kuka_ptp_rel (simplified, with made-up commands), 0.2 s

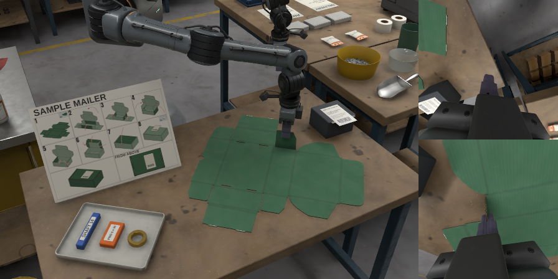R joints 87 17 -109 55 -72 9 131, 613 -186 67, 0 0 -100, -2 -100 0, 2. L joints 107 21 -123 89 -63 13 -18, 546 142 142, 5 0 -100, -8 100 0, 0. Torso joints 420. Base. Camera 675 -1442 1002, -20 76 -61, 97 24 -2

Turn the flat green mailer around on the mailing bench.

R: PTP_REL {A1 -1.01, A2 -3.47, A3 1.81, A4 -3.62, A5 -1.48, A6 -0.82, A7 7.01}
R: GRIP(0.0)
